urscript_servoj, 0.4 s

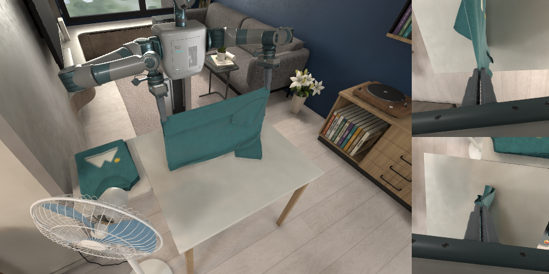R joints 94 62 -75 130 -91 97 -23, 516 -305 330, 26 0 -96, -96 0 -26, 4. L joints 96 64 -77 129 89 -96 -26, 519 323 332, 27 0 -96, -96 1 -27, 4. Torso joints 701. Base. Camera 1283 -526 968, -62 37 -70, 48 87 3
servoj([1.6341, 1.0741, -1.3067, 2.2610, -1.5926, 1.6936, -0.3963]) # right
rq_move(247) # right
servoj([1.6714, 1.1127, -1.3503, 2.2456, 1.5481, -1.6713, -0.4534]) # left
rq_move(247) # left
set_torso([0.701])
set_base([0.000, 0.000, 0.0000])

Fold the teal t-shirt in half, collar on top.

servoj([1.6063, 1.1067, -1.3570, 2.3339, -1.5798, 1.6685, -0.3505]) # right
rq_move(255) # right
servoj([1.6209, 1.1509, -1.3724, 2.3189, 1.5589, -1.6534, -0.4142]) # left
rq_move(251) # left
set_base([0.000, 0.000, 0.0005])
